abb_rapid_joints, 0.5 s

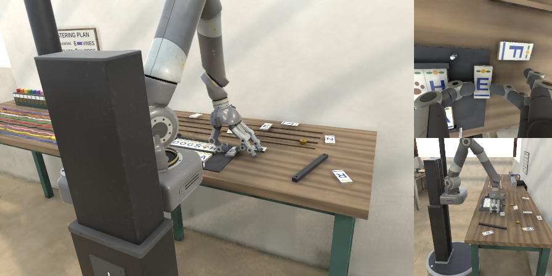R joints 30 22 34 132 -54 44 117, 449 -52 875, 0 -21 -98, 0 -98 21, 27, tips 0 -27 158, 30 95 176, 0 23 160, -30 95 176. Torso joints 731. Base. Camera -538 -505 1382, 80 46 -38, 47 -88 -6
MoveAbsJ [30.4,22.1,34.5,132.0,-54.1,44.0,116.5], vmax, fine, tool0;
g_MoveTo 26.9;
Set_thumb [0.0,-27.4,158.0];
Set_index [30.3,94.8,176.4];
Set_middle [0.0,22.8,160.4];
Set_ring [-30.3,95.3,176.4];
Set_torso [731.2];
Set_base [0.0,0.0,0.0];

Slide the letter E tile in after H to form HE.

MoveAbsJ [28.0,22.9,37.3,131.8,-55.1,45.8,121.2], vmax, fine, tool0;
g_MoveTo 12.1;
Set_thumb [0.0,-23.6,156.7];
Set_index [30.3,94.7,176.5];
Set_middle [0.0,17.0,157.9];
Set_ring [-30.3,95.9,176.0];
Set_base [0.1,0.0,0.0];
